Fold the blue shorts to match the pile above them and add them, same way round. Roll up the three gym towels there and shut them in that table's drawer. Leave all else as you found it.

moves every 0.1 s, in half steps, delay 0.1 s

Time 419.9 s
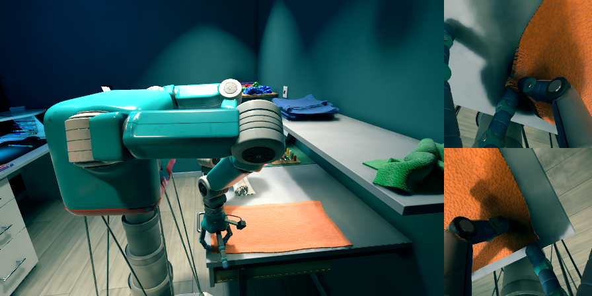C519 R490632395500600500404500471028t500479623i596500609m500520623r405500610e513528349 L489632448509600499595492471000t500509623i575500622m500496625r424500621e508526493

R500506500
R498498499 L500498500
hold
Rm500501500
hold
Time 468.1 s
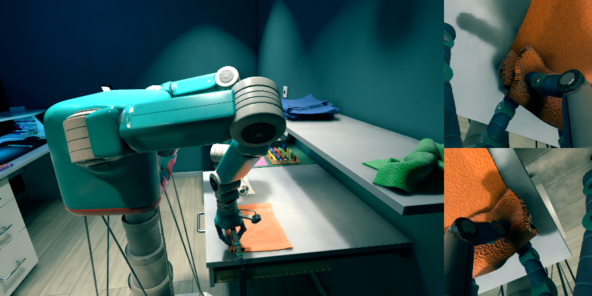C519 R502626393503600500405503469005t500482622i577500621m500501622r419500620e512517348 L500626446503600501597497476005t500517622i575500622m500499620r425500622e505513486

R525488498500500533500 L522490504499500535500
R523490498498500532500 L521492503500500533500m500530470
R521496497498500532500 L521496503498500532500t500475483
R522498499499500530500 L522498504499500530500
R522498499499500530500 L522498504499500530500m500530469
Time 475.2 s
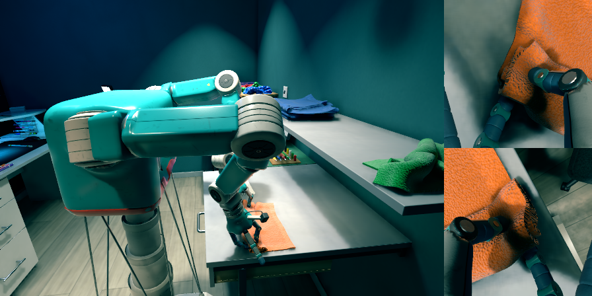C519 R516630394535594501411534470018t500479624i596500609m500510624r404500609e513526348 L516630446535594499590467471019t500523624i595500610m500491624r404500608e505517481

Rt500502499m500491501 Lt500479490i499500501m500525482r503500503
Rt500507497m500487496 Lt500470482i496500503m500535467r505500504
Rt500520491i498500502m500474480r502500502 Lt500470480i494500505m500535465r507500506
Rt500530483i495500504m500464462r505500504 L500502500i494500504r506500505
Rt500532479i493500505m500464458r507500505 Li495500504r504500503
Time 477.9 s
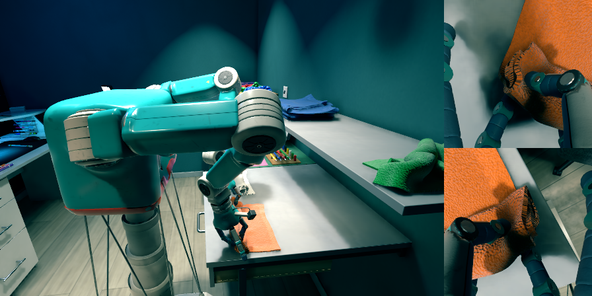C519 R504627394527596500408526470009t500482622i576500622m500504624r424500622e513524349 L503627446528596501593473474009t500518622i575500622m500496621r424500622e505515480

R499488497498500523500 L497490501500498524500
R510484498497500530500 L511484501500498529500
R512484499499500530500 L515482500500500529500m500534466e497476516
R514484498498502532500 L518484500499500530500e506502540
R521486497499502535500 L522488499497500534500
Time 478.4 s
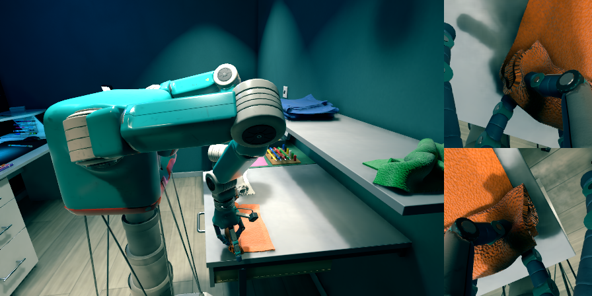C519 R501626394507600499405507470009t500483622i576500622m500505624r424500622e512518349 L501626446507600501596493474008t500517622i575500622m500495622r425500622e504511483

R526488501499500535500m500462460 L525490503499498535500
R524490500500500533500 L523490502499498535500m500535465
R522492499500500533500 L522492501497500534500
R522496499501500531500 L523496502498500532500
R525498498501500531500m500461459 L525498503499500530500m500536464
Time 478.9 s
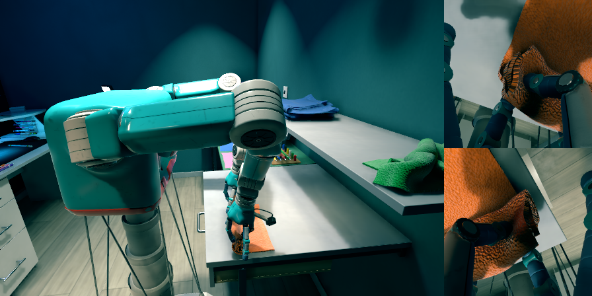C519 R506624394476597499407476471008t500484621i576500622m500506625r424500622e511520345 L505624446476597500594524474008t500515621i575500622m500494623r425500622e507522497

R523498498499500530500 L524498500500500529500
R522500499498500528500t500524484e503538512 L522502501501500527500t500476484
R522502499499500526500 L522504501499500526500
R522504499500500524500 L523506502499500526500
R523508498500500524500 L523508502500500524500m500537462
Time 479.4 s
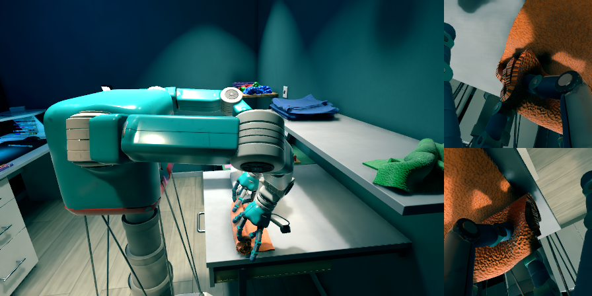C519 R512624394450587498417452471008t500486620i576500622m500507625r424500622e512532345 L511624446450587499584548474008t500514620i575500622m500493624r425500622e507536497

R525510498499500526500 L526508501500500524500
R525510498499500526500 L526510501500500524500
R516506499500500515500 L515506500500500515500
L504500502
R501498498500500500500 L499498502
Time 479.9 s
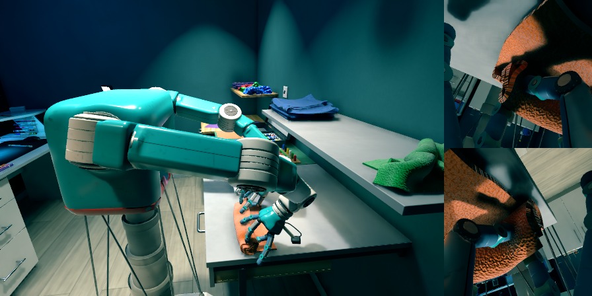C519 R517627394433574498430435471008t500486620i576500622m500508625r424500622e512545352 L517627446433574499571565473007t500513620i575500622m500493624r425500622e505550487

R501498498
hold
R501498498499500497500m500460459 L501498503501498498500m500537463
R505494498499502488500t500515491i505500497m500470473r495500497 L504496502502498490500t500486491i505500497m500527475r494500497
R510492498499502478500t500500499i512500494m500496491r488500493 L508494502503498479500t500501500i512500494m500503493r487500493
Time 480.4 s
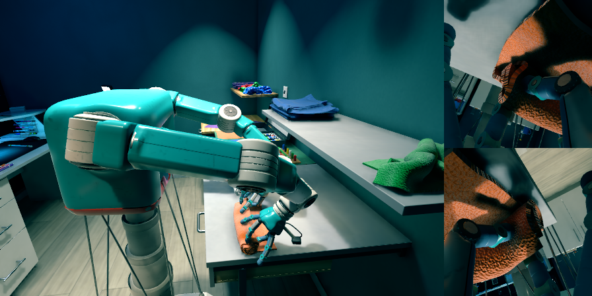C519 R518627394433574498430435471008t500486620i576500622m500508625r424500622e512546353 L517627446433574499572564473007t500513620i575500622m500493624r425500622e505550487

R512492499502500472500t500488503i516500491m500516498r485500491 L511492501502498472500t500512503i515500491m500484499r485500491
R512492497500500471500t500486503i515500490m500518498 L510492502500498471500t500514503i513500491m500482499r487500491
R514492498500502467500t500488503i510500492m500518499r491500493 L513492501501500470500t500512502m500482500r490500493
R513494500502502463500t500495501i504500496m500511500r493500494 L513494500501500465500t500505501i505500496r493500494
R513494500502500463500t500499500i503500497m500503500r495500496 L513494500500500462500t500501500i505500496m500497501
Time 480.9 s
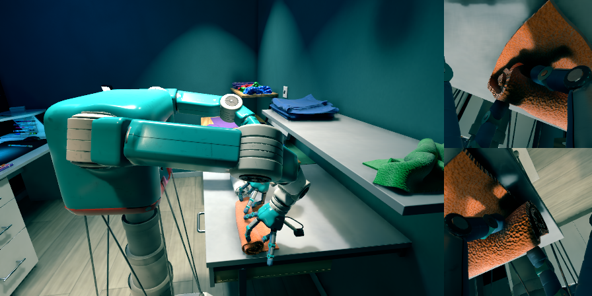C519 R521626393453588499416454471038t500473623i594500611m500524622r409500613e512536346 L520626446452588499585546475038t500527623i589500615m500476622r407500612e507540494

R513494501502500463500t500502499m500499500e500452496 L512494499500500462500t500499500m500501501r498500498
R511494501500500462500t500510496i499500501m500487496r502500502 L512492499502500463500e499442497
R509490500499500464500t500518493i495500504m500476490r505500504 L509490500502500463500t500499500i503500497
R509488500502500463500t500501500i501500500m500498500r500500499 L509488500500500462500i503500497
R507486499502500463500t500503500i498500502m500494499r502500501 L506486501501500465500i503500497
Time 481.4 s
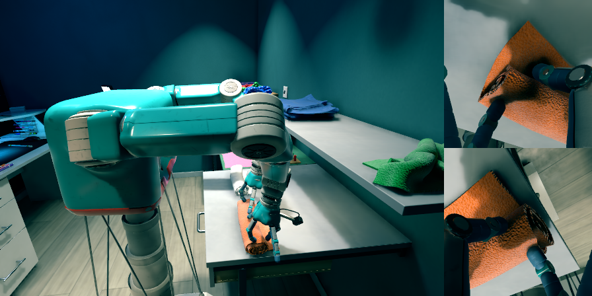C519 R526625393486599499405486471023t500481620i594500610m500518619r406500610e512523345 L525625446486599500596514475042t500527623i593500612m500472623r406500610e507524495

R503466499500500467500t500505499i495500504m500494498r504500503 L503464499500500467500i502500498m500501500
R498444495501500470500t500492503i502500498m500510504r497500498 L497446496500500471500
R496438467501502474500 L490450489500508485500i502500498
R493442439502504481500e472458427 L487464481502518496500i502500498
R495444425500504485500i502500498e464468406 L490472475503522504500
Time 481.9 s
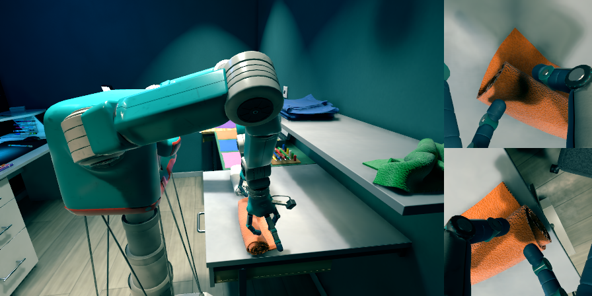C519 R527615391516599501405516471030t500477622i594500610m500520622r405500610e509507345 L526616445513599500595488473040t500527623i591500613m500473623r405500610e504507488

R496446423500506485500e458476405 L489474473504524506500
R498450433500510485500e457486413 L484480459502526505500
R503454442501512487500m500501500e458486430 L482490445501528507500i504500497
R507458443501514489500e458482443 L480494438502528510500
R507456443501514489500e454490439 L480494438502528510500
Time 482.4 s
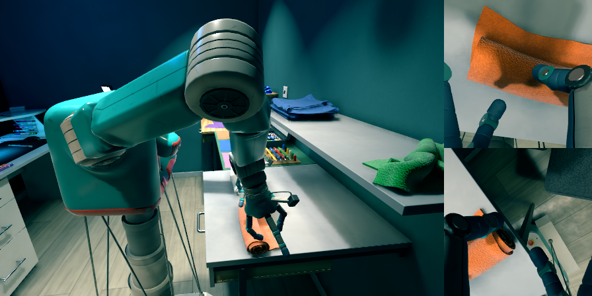C519 R527601371530595500407529479040t500473623i596500608m500526623r404500609e497500321 L522611435508600500587493450040t500527623i590500614m500473623r405500610e504507485

R504456444502514490500e447498433 L478494439500528509500i503500497
R505460447502514492500e451498444 L481494441499526506500i503500497
R504474469500508496500 L488496464500516504500i503500497
R500490491499502497500
hold
